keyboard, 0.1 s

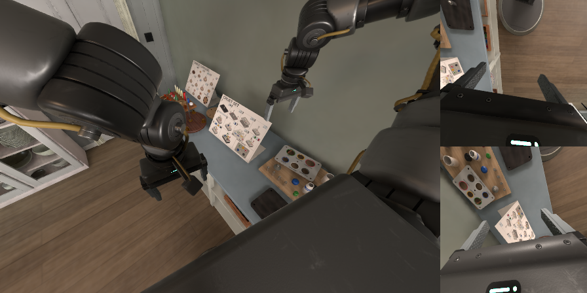R 231 358 475, 0 100 0, -89 0 -45, 110. L -98 354 171, 0 100 0, -89 0 -45, 110. Base. Camera 815, 0 76 65, 100 0 0

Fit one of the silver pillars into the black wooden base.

R> d2 f1 q1
